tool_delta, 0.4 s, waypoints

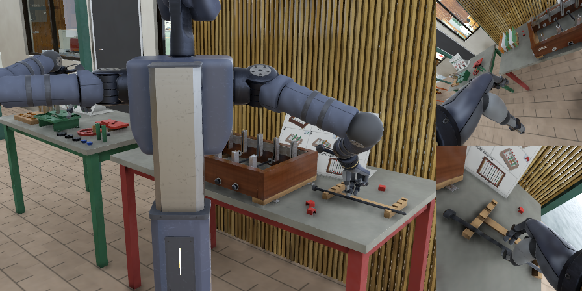R 473 635 1539, 0 100 0, 69 0 73, 18, tips 15 30 124, 24 63 125, 6 63 126, -10 40 66, -21 39 60. L -514 350 1641, 0 100 0, -33 0 -94, 96, tips 15 12 123, 21 -106 124, 4 -106 125, -13 -107 122, -28 -104 102. Base. Camera 683, 0 28 96, 100 1 0

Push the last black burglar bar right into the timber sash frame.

R500500517500500501499t500500500m500500500l500500500 L500500500 B500500500
